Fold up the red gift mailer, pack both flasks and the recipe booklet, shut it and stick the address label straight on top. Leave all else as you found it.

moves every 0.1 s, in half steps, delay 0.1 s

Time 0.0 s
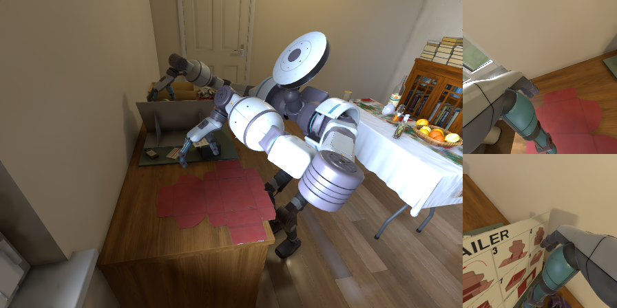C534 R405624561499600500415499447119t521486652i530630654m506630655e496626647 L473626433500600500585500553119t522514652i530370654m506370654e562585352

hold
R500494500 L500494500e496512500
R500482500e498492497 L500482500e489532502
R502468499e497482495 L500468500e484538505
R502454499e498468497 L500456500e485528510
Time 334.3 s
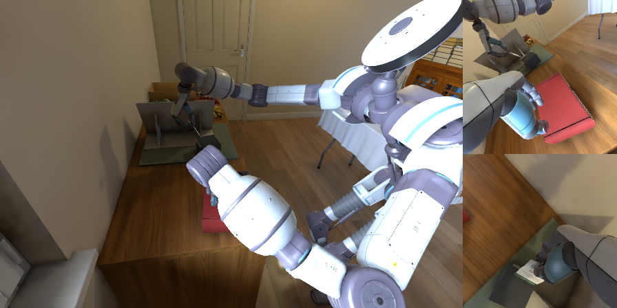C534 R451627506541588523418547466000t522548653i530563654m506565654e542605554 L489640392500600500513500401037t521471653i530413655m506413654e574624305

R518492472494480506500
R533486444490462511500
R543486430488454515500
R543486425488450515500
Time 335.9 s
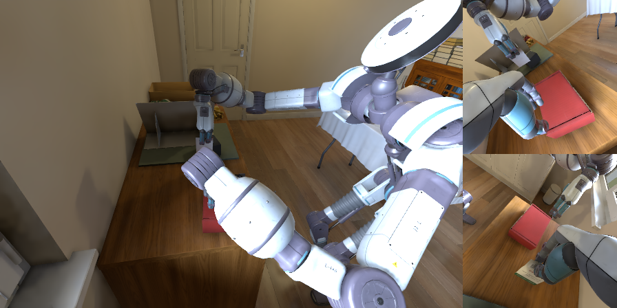C534 R477622458487595528516530406000t522548652i530564654m506565654e538611543 L486639388500600500511500401037t521471653i530413655m506413654e573623305

R533500444504448500500e474462478 L492496488
R533500444504448500500e474458478 L497498495
R532502442503448501500e476470470
R531502445504448502500e476468470
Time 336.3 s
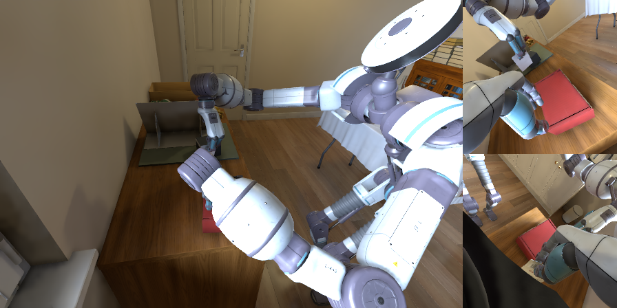C534 R483622446476594524549533419000t522548652i530564654m506565654e533604538 L485638387500600500511500401037t521471653i530413655m506413654e573623305

R533504444505448504500e476466470
R533504444505448504500e477468467
R533504441504448507500e477464465
R534506442505448508500e478468462
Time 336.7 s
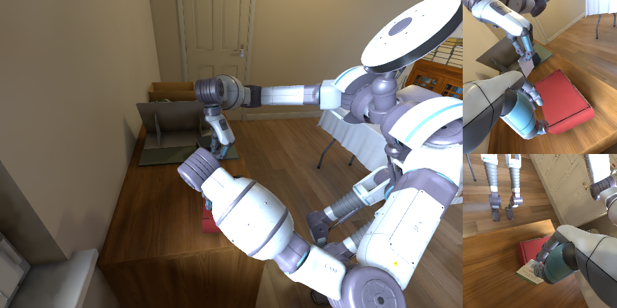C534 R489623434465592517573538444000t522548652i530564654m506565654e528597532 L485638387500600500511500401037t521471653i530413655m506413654e573622305

R534508442506448510500e480480461
R534512442505448511500e481488455
R533512444504450514500e483470466
R534512442506452517500e483462466
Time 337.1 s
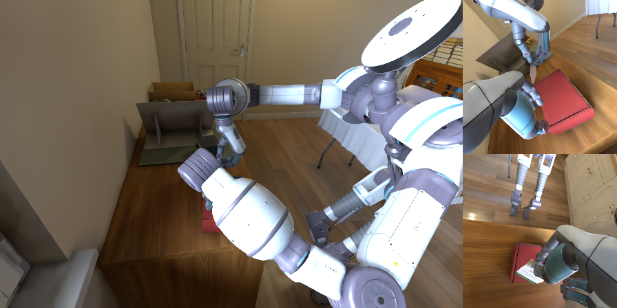C534 R496625422452588505585547475000t522548652i530564654m506565654e524592524 L485638387500600500511500401037t521471653i530413655m506413654e573623305

R534514445506452517500e484476460
R532514446505454516500e487494461
R519508467502470511500
R507502486500488504500
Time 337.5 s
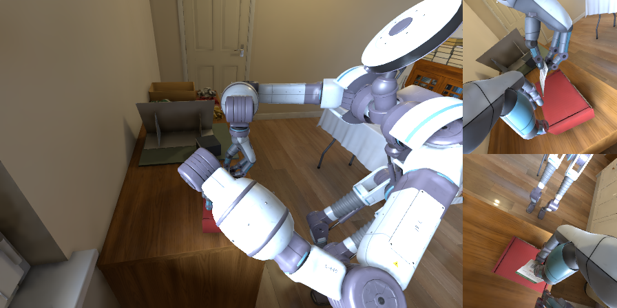C534 R501628411443582492582557502000t522548652i530564654m506565654e522589517 L486638387500600500511500401037t521471653i530413655m506413654e573623305

hold
hold
R494518502500500507500
R488534500498500515500
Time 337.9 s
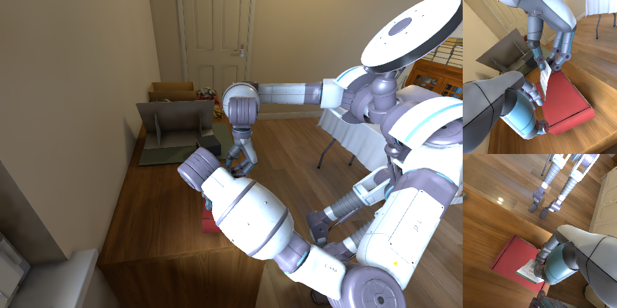C534 R501628411442581492581559503000t522548652i530564654m506565654e522589517 L485638387500600500511500401037t521471653i530413655m506413654e573623305

R486546500498500520500
R484542501498500520500t504516494
R490542499499500517500
R493542500498500515500
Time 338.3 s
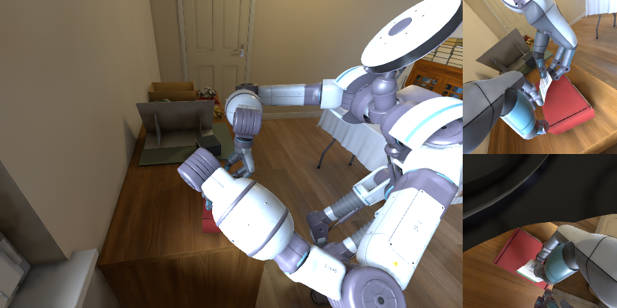C534 R497637411431572491572569502000t522548652i530564654m506565654e523593519 L485638387500600500511500401037t521471653i530413655m506413654e573623305

R502544499498500511500
R506544501
R513542501499500503500
R517540501
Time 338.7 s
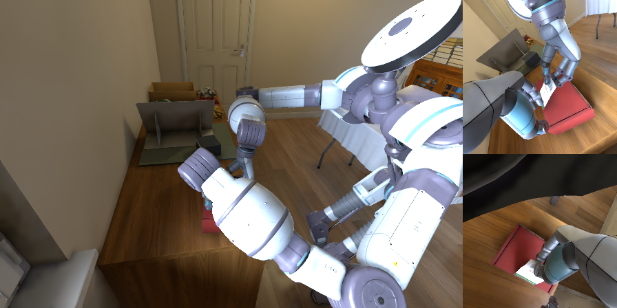C534 R498646411428568491569573501000t522548652i530564654m506565654e524598520 L485638387500600500511500401037t521471653i530413655m506413654e573623305

R522538500e505514504
R520536502
R513522501
hold
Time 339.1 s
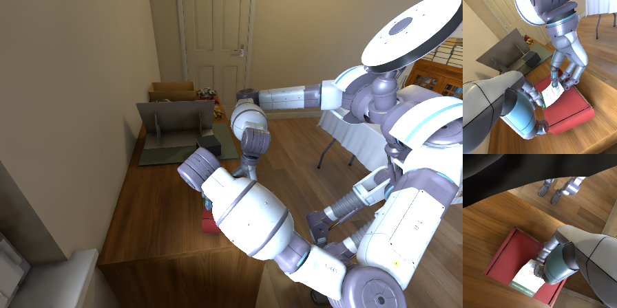C534 R502653411427568491568573501000t522548652i530564654m506565654e525601521 L485638387500600500511500401037t521471653i530413655m506413654e573623305

R500500500
R500500500
L500502504
R504498502500498500500 L501514523
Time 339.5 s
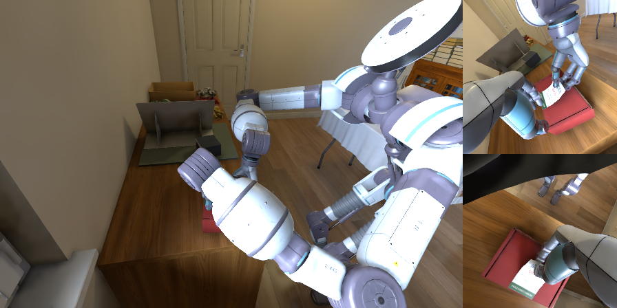C534 R502653411427568491568573501000t522548652i530564654m506565654e525601521 L485638387500600500511500401037t521471653i530413655m506413654e573623305

R509498504 L501526547
R510498505500498500500 L502532563
R510498505500498500500 L500532564e486516526
L501534561
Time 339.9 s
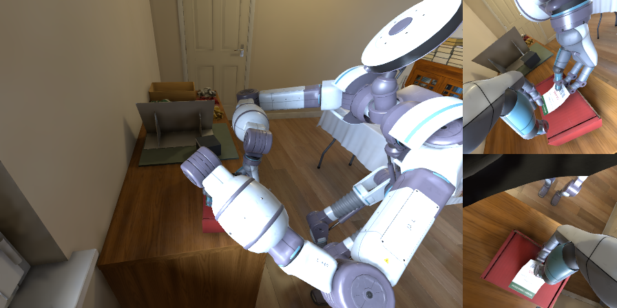C534 R504652412427568490568573502000t522548652i530564654m506565654e525601522 L486644398500600500511500401037t521471653i530413655m506413654e570626310

R503500501 L502534558
L503534553
L502534544
L500532526
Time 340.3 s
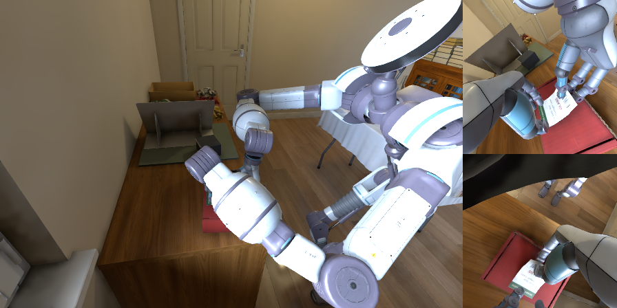C534 R504652412428568490568573502000t522548652i530564654m506565654e525601522 L486651409500600500511500401037t521471653i530413655m506413654e568630316

L500530512
L500528500
Rt503512496i499493497m500497498 L500528500
Rt501504499i500498499m500499499 L500518500
